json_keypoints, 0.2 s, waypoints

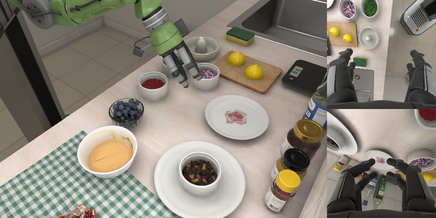R 560 -485 124, 48 -28 -83, 12 96 -25, 25, tips 18 -21 146, 18 20 146, -18 20 146, -18 -20 146. L 608 -97 250, 0 -15 -99, -73 68 -10, 126, tips 18 74 147, 18 -74 147, -18 -74 147, -18 74 147. Camera 449 -1010 530, 5 71 -70, 99 -10 -3
{"right": {"points": [501.6, -451.4, 223.6, 557.0, -506.2, 129.6, 562.3, -462.8, 118.3], "thumb": [18.4, -21.2, 146.4], "index": [18.4, 19.9, 145.8], "middle": [-18.4, 19.9, 145.8], "ring": [-18.4, -19.8, 145.8]}, "left": {"points": [608.8, -78.9, 368.6, 555.3, -47.2, 242.6, 661.7, -146.3, 257.3], "thumb": [18.4, 74.0, 146.6], "index": [18.4, -74.1, 146.5], "middle": [-18.4, -74.1, 146.5], "ring": [-18.4, 74.1, 146.5]}}

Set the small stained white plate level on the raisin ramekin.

{"right": {"points": [515.8, -442.6, 208.4, 578.3, -505.9, 124.1, 573.9, -461.5, 102.2], "thumb": [18.4, -22.6, 147.0], "index": [18.4, 23.4, 146.6], "middle": [-18.4, 23.5, 146.6], "ring": [-18.4, -23.4, 146.5]}, "left": {"points": [608.7, -78.6, 368.5, 555.2, -47.2, 242.5, 661.6, -146.2, 257.3]}}
